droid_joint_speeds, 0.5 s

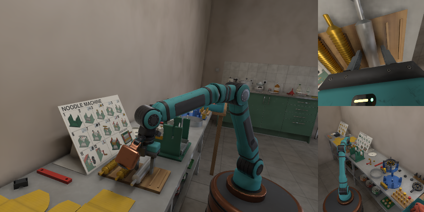R joints -51 27 77 0 76 -37, 598 669 36, 0 0 -100, -100 3 0, 56. Base. Camera 363 1311 455, 28 -94 -21, -95 -30 8

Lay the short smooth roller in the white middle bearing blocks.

[0.00, 0.00, 0.00, 0.00, 0.00, 0.00, 0.86, 0.000, 0.000, 0.000]
